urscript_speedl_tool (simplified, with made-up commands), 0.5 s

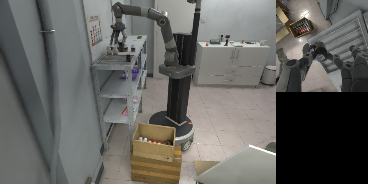R -166 289 1568, 2 100 -9, -77 8 63, 29, tips 0 -31 176, 30 95 176, 0 22 178, -30 96 176. Base. Camera 1577, -1 46 89, 100 3 0

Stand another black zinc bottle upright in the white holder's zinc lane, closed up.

speedl(in_tool([-0.005, 0.004, 0.065, 0.00, 0.05, 0.00]), a=5)
rq_move(231)
set_thumb([0.000, 0.000, 0.000])
set_index([0.000, 0.000, 0.000])
set_middle([0.000, 0.000, 0.000])
set_ring([0.000, 0.000, 0.000])
set_base([0.000, 0.000, 0.000])
